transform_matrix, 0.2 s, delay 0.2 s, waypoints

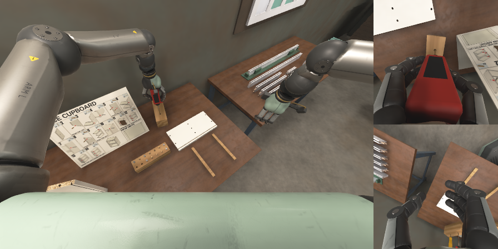R 504 -352 281, 25 -7 -97, -86 44 -25, 40, tips 0 -29 145, 23 28 147, 0 28 147, -23 28 147. L 662 175 212, -2 1 -100, -31 95 2, 35, tips 0 24 143, 23 -28 147, 0 -29 146, -23 12 137. Base. Head 0 57. Camera 126 -1 774, 54 0 -84, 0 -100 0
right matrix: -0.440 -0.864 0.245 0.504 -0.897 0.436 -0.073 -0.352 -0.044 -0.252 -0.967 0.281; gripper: 0.040; thumb: 0.000 -0.029 0.145; index: 0.023 0.028 0.147; middle: 0.000 0.028 0.147; ring: -0.023 0.028 0.147
left matrix: -0.951 -0.307 -0.016 0.662 -0.308 0.951 0.011 0.175 0.012 0.015 -1.000 0.212; gripper: 0.035; thumb: 0.000 0.024 0.143; index: 0.023 -0.028 0.147; middle: 0.000 -0.029 0.146; ring: -0.023 0.012 0.137
base: 0.000 0.000 0.000
head: 0.001 1.000

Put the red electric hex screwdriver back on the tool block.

right matrix: -0.435 -0.866 0.248 0.503 -0.900 0.430 -0.076 -0.352 -0.040 -0.256 -0.966 0.281; thumb: 0.000 -0.030 0.145; middle: 0.000 0.028 0.146; ring: -0.023 0.027 0.147
left matrix: -0.952 -0.306 -0.021 0.662 -0.306 0.952 0.009 0.175 0.017 0.014 -1.000 0.206; gripper: 0.021; thumb: 0.000 -0.013 0.123; index: 0.023 -0.002 0.138; middle: 0.000 -0.003 0.138
base: 0.000 0.000 -0.001
